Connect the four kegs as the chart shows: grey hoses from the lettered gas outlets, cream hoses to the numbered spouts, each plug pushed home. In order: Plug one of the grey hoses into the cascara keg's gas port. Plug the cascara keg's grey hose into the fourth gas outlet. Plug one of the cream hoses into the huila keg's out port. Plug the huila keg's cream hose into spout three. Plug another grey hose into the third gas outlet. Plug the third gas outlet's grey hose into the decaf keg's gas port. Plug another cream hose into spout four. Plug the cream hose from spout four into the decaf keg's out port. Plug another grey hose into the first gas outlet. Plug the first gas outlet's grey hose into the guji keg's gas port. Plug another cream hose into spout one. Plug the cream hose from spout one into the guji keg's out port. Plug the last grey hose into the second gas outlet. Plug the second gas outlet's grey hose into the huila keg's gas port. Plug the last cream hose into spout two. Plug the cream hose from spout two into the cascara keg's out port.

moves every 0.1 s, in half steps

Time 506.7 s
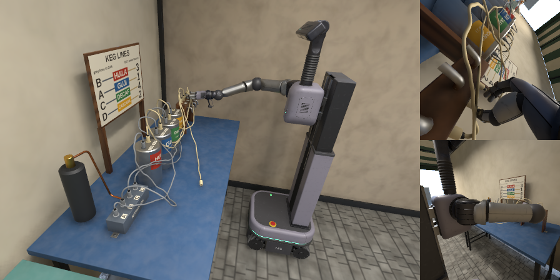C529 R473622615408508538461480410027t516518605i520558605m505558605r492534556e589606643

R574432473t502499500
R561440476t498502500e534452531
R538460484t496503499e527470518
R520480490498500499500
hold
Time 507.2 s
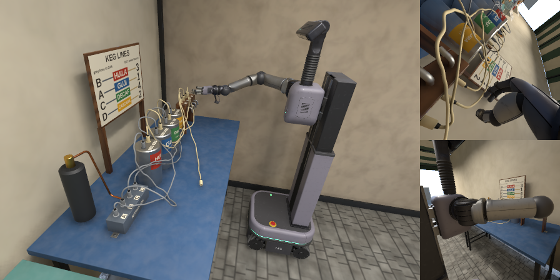C529 R482614611408508538461480410025t513520604i520558605m505558605r492534556e596597649

Rt499501500
hold
hold
R505496486496498495500t500501500
R509494475489498489500t501507499i499497500m500497500r500500499
R517492455477496475500t500502500i499500500m500499500
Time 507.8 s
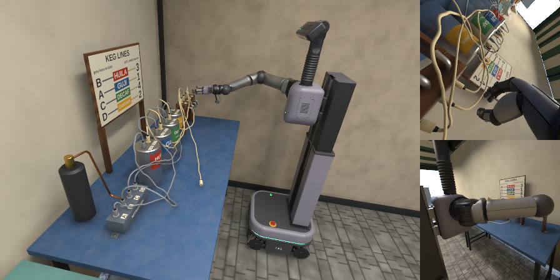C529 R483613609408513537461478411020t513524604i520556605m505557605r492534555e596596649

R523490437464494462500t501509498i499496499m500496499r500500498
R530488422455490450500t500501500i500499500m500499500r500500501
R534486413449490445500t500507498i500496499m500496499r500500499
R536486407447488441500t500499500i500501500m500500501r500500501
R535486406444490439500t499496501i501501501m500501501
